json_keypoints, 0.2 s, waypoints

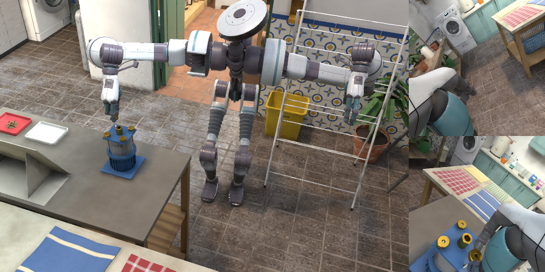R 664 -443 248, 0 0 -100, 100 9 0, 9, tips 21 38 153, 23 80 154, 8 55 79. L 416 527 258, 0 0 -100, -100 0 0, 119, tips 21 14 152, 30 -130 154, 6 -130 154. Base. Camera 1956 128 1253, -77 -11 -63, -17 98 4
{"right": {"points": [664.0, -443.1, 367.8, 649.6, -444.4, 247.8, 678.9, -441.8, 247.8], "thumb": [21.4, 37.9, 153.3], "index": [23.2, 80.0, 154.4], "middle": [8.4, 55.2, 78.7]}, "left": {"points": [415.4, 527.0, 378.4, 346.1, 526.9, 258.3, 485.1, 526.9, 258.5], "thumb": [21.4, 13.5, 151.9], "index": [29.9, -129.6, 153.6], "middle": [5.8, -130.1, 154.5]}, "base": [0.0, 0.0, 0.000]}

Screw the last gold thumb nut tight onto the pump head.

{"right": {"points": [663.5, -446.0, 356.8, 653.9, -446.8, 236.8, 673.8, -445.0, 236.8], "thumb": [22.5, 51.4, 149.8], "index": [25.1, 67.1, 150.9], "middle": [8.4, 55.2, 78.6]}, "left": {"points": [415.7, 527.2, 378.3, 346.3, 527.3, 258.2, 485.3, 527.2, 258.3]}, "base": [-0.1, 0.0, 0.000]}
